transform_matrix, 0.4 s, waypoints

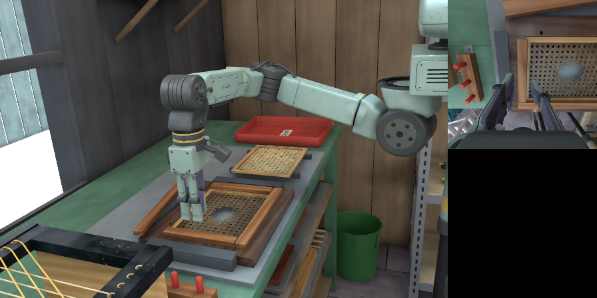R 620 305 109, 0 0 -100, 0 -100 0, 32. Base. Camera 234 997 505, 39 -86 -32, -92 -39 -8
matrix: 1.000 -0.003 0.000 0.620 -0.003 -1.000 -0.003 0.305 0.000 0.003 -1.000 0.109; gripper: 0.032
base: 0.000 0.000 0.000

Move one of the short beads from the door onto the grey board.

matrix: 1.000 -0.006 0.000 0.620 -0.006 -1.000 -0.003 0.305 0.000 0.003 -1.000 0.054
